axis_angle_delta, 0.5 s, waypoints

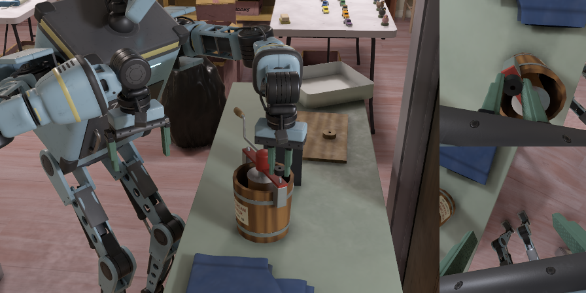R 440 -220 307, 0 0 -100, -31 -95 0, 110. L 635 30 232, 0 0 -100, -91 -41 0, 25. Base. Camera 1276 -840 902, -60 63 -49, 73 68 -3

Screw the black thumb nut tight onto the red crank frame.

right position: 0.0 0.0 0.0
left position: -0.1 0.5 -1.7; rotation: 0.00 0.00 1.00 5.1; gripper: 0.0
